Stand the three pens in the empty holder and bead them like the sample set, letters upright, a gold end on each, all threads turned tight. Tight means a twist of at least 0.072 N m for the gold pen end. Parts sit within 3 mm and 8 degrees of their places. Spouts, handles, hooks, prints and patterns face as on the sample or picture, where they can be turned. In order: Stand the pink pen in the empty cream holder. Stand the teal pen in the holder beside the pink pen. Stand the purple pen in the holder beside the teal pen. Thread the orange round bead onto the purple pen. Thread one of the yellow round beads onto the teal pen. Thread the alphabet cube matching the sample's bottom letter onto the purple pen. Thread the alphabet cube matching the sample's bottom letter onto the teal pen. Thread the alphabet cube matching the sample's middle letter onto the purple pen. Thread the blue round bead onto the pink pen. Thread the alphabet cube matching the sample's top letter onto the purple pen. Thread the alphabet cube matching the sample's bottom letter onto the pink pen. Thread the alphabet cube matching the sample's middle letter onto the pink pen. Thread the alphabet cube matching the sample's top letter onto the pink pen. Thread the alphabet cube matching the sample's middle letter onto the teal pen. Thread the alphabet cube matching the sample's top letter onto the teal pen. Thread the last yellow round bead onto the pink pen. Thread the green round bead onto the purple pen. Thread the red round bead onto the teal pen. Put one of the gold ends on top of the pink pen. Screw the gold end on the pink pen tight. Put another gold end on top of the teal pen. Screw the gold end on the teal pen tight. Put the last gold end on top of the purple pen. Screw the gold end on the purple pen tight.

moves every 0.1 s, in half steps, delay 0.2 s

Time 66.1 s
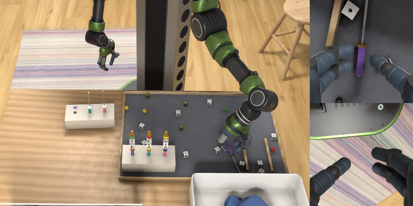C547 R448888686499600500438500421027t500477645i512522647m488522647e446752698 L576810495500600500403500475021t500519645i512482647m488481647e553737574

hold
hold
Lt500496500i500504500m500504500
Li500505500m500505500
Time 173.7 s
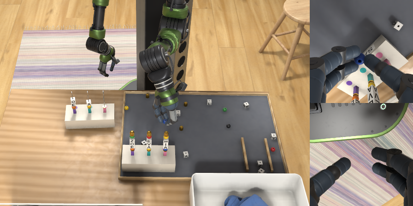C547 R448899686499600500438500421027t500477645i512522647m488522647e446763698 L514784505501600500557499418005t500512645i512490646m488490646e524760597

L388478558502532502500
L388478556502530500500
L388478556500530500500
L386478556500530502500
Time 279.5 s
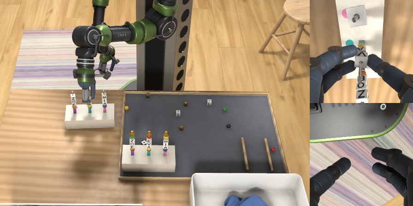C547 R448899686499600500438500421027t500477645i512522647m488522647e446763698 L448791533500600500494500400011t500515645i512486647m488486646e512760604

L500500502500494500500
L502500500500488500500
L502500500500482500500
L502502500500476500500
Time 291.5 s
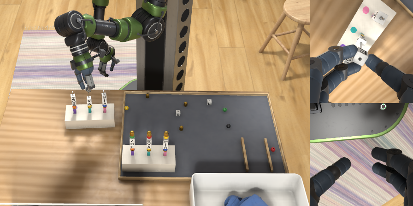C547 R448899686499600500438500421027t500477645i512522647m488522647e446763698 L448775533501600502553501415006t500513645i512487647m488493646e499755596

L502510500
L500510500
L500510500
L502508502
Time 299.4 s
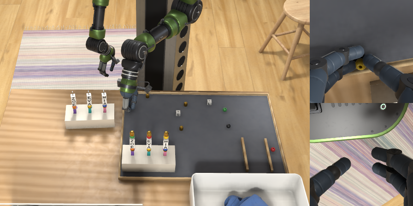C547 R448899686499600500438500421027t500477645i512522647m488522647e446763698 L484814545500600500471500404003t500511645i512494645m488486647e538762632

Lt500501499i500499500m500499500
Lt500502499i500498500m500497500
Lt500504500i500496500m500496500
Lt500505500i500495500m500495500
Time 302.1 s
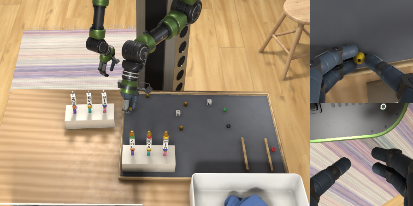C547 R448899686499600500438500421027t500477645i512522647m488522647e446763698 L484814543500600500471500404008t500512646i512487646m488488647e538762632

Lt500497498i500502499m500503498
Lt500494497i500504498m500505497
hold
Li500503499
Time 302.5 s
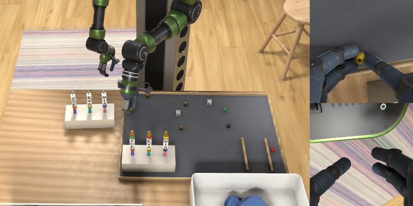C547 R448899686499600500438500421027t500477645i512522647m488522647e446763698 L484814544500600500471500404006t500512645i512488647m488490647e538762632

Lm500504499
hold
hold
L502490500
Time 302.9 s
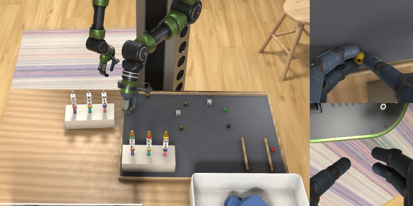C547 R448899686499600500438500421027t500477645i512522647m488522647e446763698 L484814544500600500471500404004t500511645i512489646m488490647e538762632

L500472500
L500444500500494500500
L496422499500486500500
L490404498500480500500
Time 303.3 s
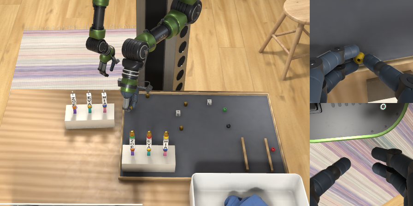C547 R448899686499600500438500421027t500477645i512522647m488522647e446763698 L484811543500600500471500404004t500511645i512488647m488490647e538762632

L483396494500478498500
L470396488500478498500
L455402482502476500500
L440412475502476500500
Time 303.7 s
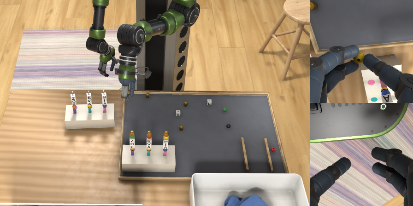C547 R448899686499600500438500421027t500477645i512522647m488522647e446763698 L482793543500600500483500402004t500511645i512488647m488490647e536763628

L427424470502476500500
L419442467500478498500
L421456467500480498500
L436472474500484500500
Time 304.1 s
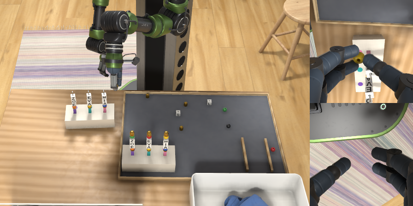C547 R448899686499600500438500421027t500477645i512522647m488522647e446763698 L471778538500600500498500400004t500511645i512488647m488490647e525763614

L455484482500488500500
L475494491
hold
L500502500500500502500
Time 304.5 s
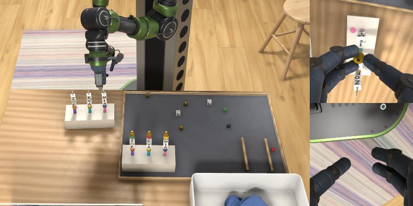C547 R448899686499600500438500421027t500477645i512522647m488522647e446763698 L459773533501600501507500400004t500511645i512488647m488490647e513760603

hold
L502502502
Lt500496499i500504498
L504504503
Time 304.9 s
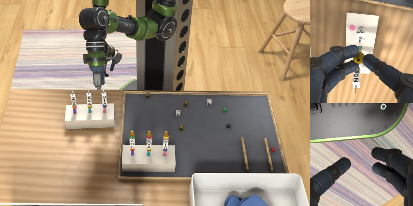C547 R448899686499600500438500421027t500477645i512522647m488522647e446763698 L459773533500600500508500400004t500511645i512488647m488490647e512760602

L508508502
L512510502
L512510502
L512510502502500502500
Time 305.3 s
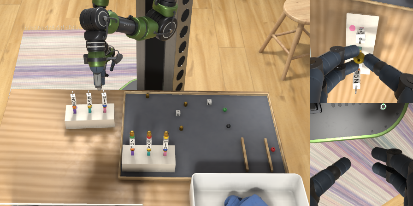C547 R448899686499600500438500421027t500477645i512522647m488522647e446763698 L459773533500600500507500400004t500511646i512489646m488490647e512760603

L512510502
L512510502
L510510502
L505510503
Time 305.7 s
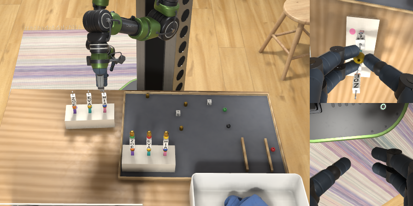C547 R448899686499600500438500421027t500477645i512522647m488522647e446763698 L461775533499600501508501400004t500511646i512489646m488490647e514761604

L504512503
L502512502
L502510500
L502510500
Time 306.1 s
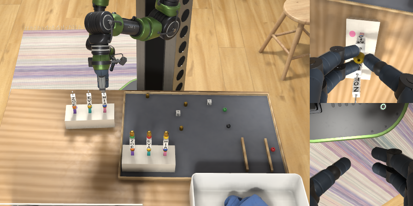C547 R448899686499600500438500421027t500477645i512522647m488522647e446763698 L462777534499600501507501400004t500511646i512489646m488490647e515761605

L502510500
hold
hold
hold
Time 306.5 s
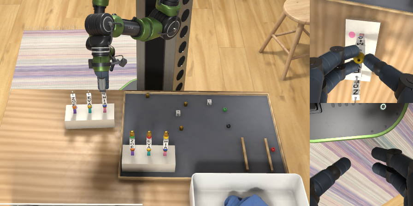C547 R448899686499600500438500421027t500477645i512522647m488522647e446763698 L462778534499600501507501400004t500511646i512489646m488490647e516761606

L500508500
L498516498
L498520498
L498520498t500496499i500502500m500503499
Lt500502501i500498501m500498501
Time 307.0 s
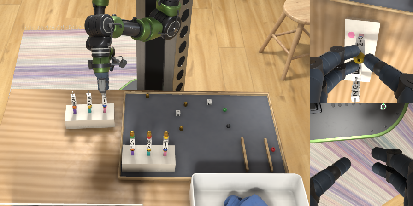C547 R448899686499600500438500421027t500477645i512522647m488522647e446763698 L462780533499600501507501400004t500511645i512489646m488490647e516761606

Lt500505501i500497501m500495501
L502508502t500506501i500496500m500494501
Lt500506500i500495500m500493500
Lt500506500i500494500m500492501
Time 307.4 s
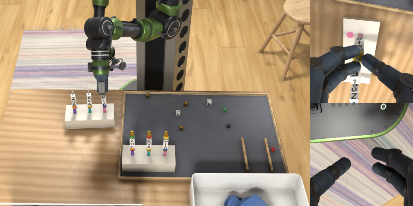C547 R448899686499600500438500421027t500477645i512522647m488522647e446763698 L461781533499600501507501400002t500510645i512489646m488492646e516761606

Lt500506500i500491501m500490501
Li500492501m500491501
Li500497501m500496500
Li500501500m500499500
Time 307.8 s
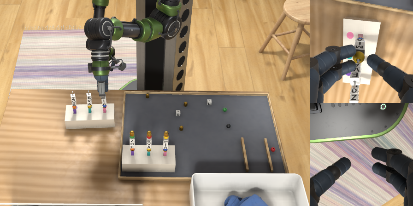C547 R448899686499600500438500421027t500477645i512522647m488522647e446763698 L461782533499600501507501400016t500517645i512483646m488484646e516761606

Lm500501500
hold
Lm500501500
hold
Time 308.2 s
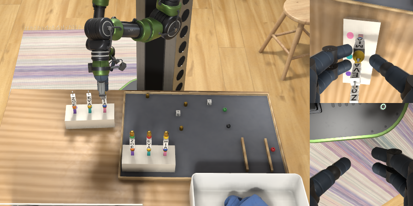C547 R448899686499600500438500421027t500477645i512522647m488522647e446763698 L462782533499600501507501400022t500519645i512480647m488480647e516761606

hold
L502494500
L502486500
L502474500
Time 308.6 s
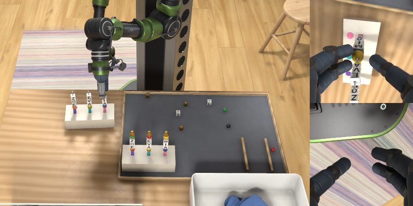C547 R448899686499600500438500421027t500477645i512522647m488522647e446763698 L462782533499600501507501400021t500519645i512481646m488481647e516761606

L506468501502498500500
L528470504500490500500
L558480508500480500500
L589492513500470500500
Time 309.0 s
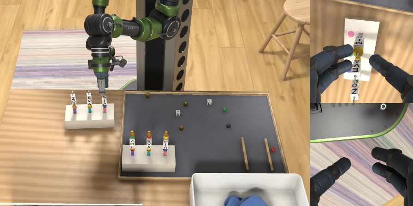C547 R448899686499600500438500421027t500477645i512522647m488522647e446763698 L462777533499600502508502400021t500519645i512481646m488481647e515761605

L609498517500464500500
L619502517500460500500
L621504517500458498500
L621504517500458498500
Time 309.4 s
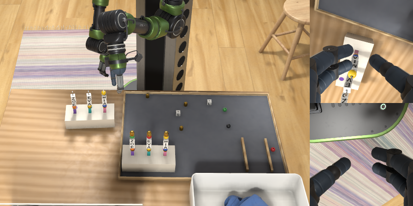C547 R448899686499600500438500421027t500477645i512522647m488522647e446763698 L478775535498600501527502404021t500519645i512481646m488481647e520762609

L621504517500458498500
L621504517500458498500
L623504518500458498500
L623504518500456498500
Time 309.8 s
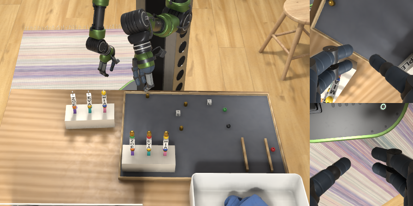C547 R448899686499600500438500421027t500477645i512522647m488522647e446763698 L500776537498600501551502414021t500519645i512481646m488481647e528763616

L621504519500456498500
L621506519501458496500
L621504517501458496500
L621504517501458496500
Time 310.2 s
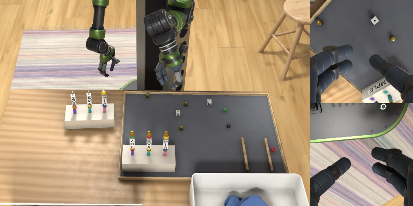C547 R448899686499600500438500421027t500477645i512522647m488522647e446763698 L522776540498600501573502431021t500519645i512481646m488481647e531763623

L621504515500458498500
L621506515498458498500
L621510515498458498500
L619520517501458496500
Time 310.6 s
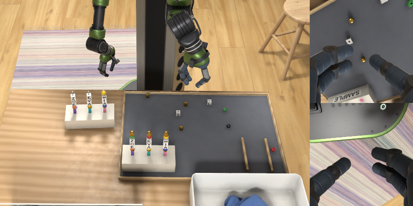C547 R448899686499600500438500421027t500477645i512522647m488522647e446763698 L544777543498600501588502453021t500519645i512481646m488481647e530763626

L613534516501458496500
L601558513500458498500
L583580511500458498500
L560596508500460498500
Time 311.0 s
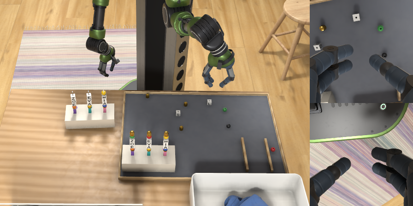C547 R448899686499600500438500421027t500477645i512522647m488522647e446763698 L565781545499600500598501478021t500519645i512481646m488481647e528763624

L538600504501464496500
L518584502500472498500
L506562501498484498500
L502534500498492498500
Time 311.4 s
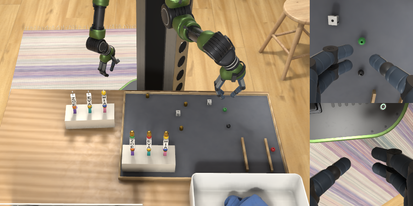C547 R448899686499600500438500421027t500477645i512522647m488522647e446763698 L576797546499600501600501502021t500519645i512481646m488481647e528763623

L500516502
L500504502500500500500
hold
hold
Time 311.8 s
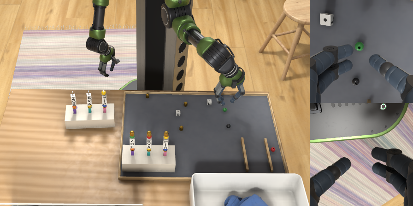C547 R448899686499600500438500421027t500477645i512522647m488522647e446763698 L576803546500600500600500508021t500519645i512481646m488481647e528763624

L500514500
L498528500
L498544500
L498552500
L498548500
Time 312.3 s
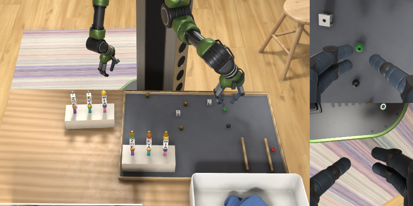C547 R448899686499600500438500421027t500477645i512522647m488522647e446763698 L576805546500600500600500507021t500519645i512481646m488481647e527763624

L500538500
L500522500
hold
hold
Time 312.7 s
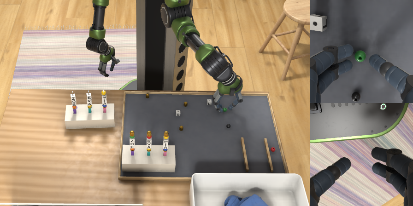C547 R448899686499600500438500421027t500477645i512522647m488522647e446763698 L576813546500600501600500507021t500519645i512481646m488481647e527763625

Lt500496500i500504500m500504500
Lt500495500m500505500
Li500504500m500505500
Lt500495500i500505500m500505500
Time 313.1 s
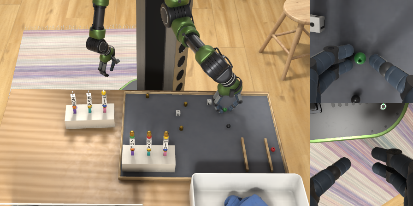C547 R448899686499600500438500421027t500477645i512522647m488522647e446763698 L576814546500600500600500507018t500518645i512482646m488483647e527763625

Lt500495500m500505500
Lt500495500i500505500m500505500
Lt500495500i500505500m500505500
Lt500499500i500501500m500501500
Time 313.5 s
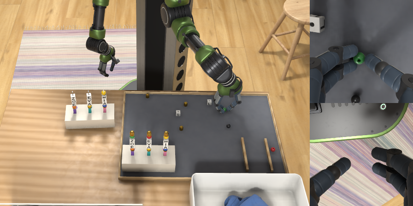C547 R448899686499600500438500421027t500477645i512522647m488522647e446763698 L576814546500600500600500507008t500512646i512487647m488488647e527763625

Lt500496498i500502499m500503499
Lt500494497i500503498m500504498
Lt500493497i500505498m500506498
hold
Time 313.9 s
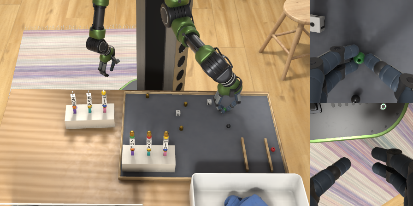C547 R448899686499600500438500421027t500477645i512522647m488522647e446763698 L576814546500600500600500507005t500511646i512488647m488489647e527763625

hold
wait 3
L500486502
L500466502500502500500
L498432500498514500500
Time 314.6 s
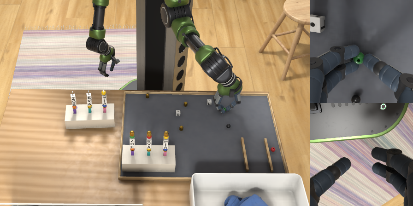C547 R448899686499600500438500421027t500477645i512522647m488522647e446763698 L576814546500600500600500507004t500511645i512489646m488490647e527763625

L494406501500528500500
L482388500500538500500
L465384499500544500500
L442394494500544500500
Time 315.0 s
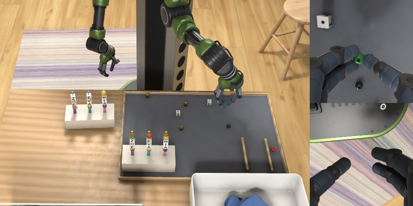C547 R448899686499600500438500421027t500477645i512522647m488522647e446763698 L576804546500600500600500499004t500511645i512489647m488490647e527763625

L420408493500544500500
L400430491500544500500
L388452489500544502500
L378472489502544502500
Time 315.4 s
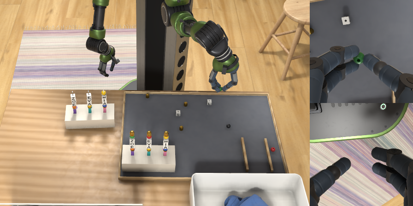C547 R448899686499600500438500421027t500477645i512522647m488522647e446763698 L566784545501600500596499472004t500511645i512489647m488490647e527763626

L374486488502546502500
L372494487500546502500
L372498486500544502500
L370500485500544502500
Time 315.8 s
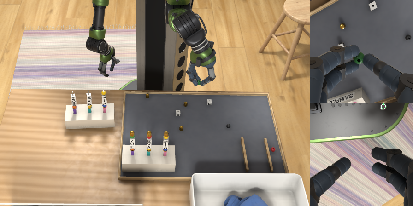C547 R448899686499600500438500421027t500477645i512522647m488522647e446763698 L545776543501600500585499447004t500511645i512489647m488490647e529763628

L370500485500544502500
L370500487500544502500
L370500487500544502500
L370500487502544502500
